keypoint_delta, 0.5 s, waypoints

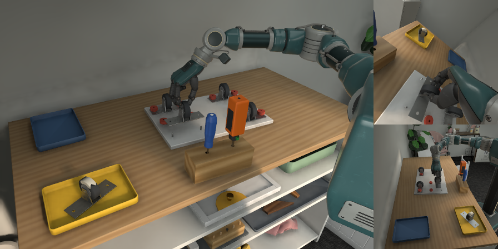R 4 437 823, 1 100 0, -91 1 -42, 16, tips 15 31 124, 23 61 125, 6 62 125, -10 42 56, -22 42 51. Base. Camera 557, 1 54 84, 100 -3 0

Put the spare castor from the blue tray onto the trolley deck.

R505506485486500493513500505t502517494i498490497m499492497r500500500l500500500 B500500500
